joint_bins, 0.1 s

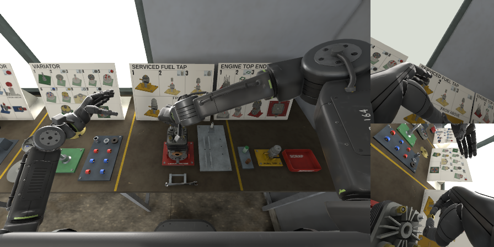R joints 99 17 -118 110 43 -45 48, 480 56 205, 31 -14 -94, 42 91 0, 1, tips 14 28 90, 15 47 92, 6 37 55, -8 35 49, -18 34 44. L joints -7 34 14 117 84 -37 32, 504 256 298, 38 -90 -22, -92 -35 -17, 81, tips 13 10 103, 18 -89 104, 3 -89 105, -11 -90 102, -24 -88 86. Torso joints 811. Base. Head 0 53. Camera 128 2 673, 60 0 -80, 0 -100 0

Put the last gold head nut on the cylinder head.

128 128 128 128 128 128 128 0 128 128 128 128 128 128 128 128 128 128 128 128 128 128 128 128 128 128 128 128 128 128 255 128 128 128 128 128 128 128 128 128 128 128 128 128 128 128 128 128 128 128 128 128
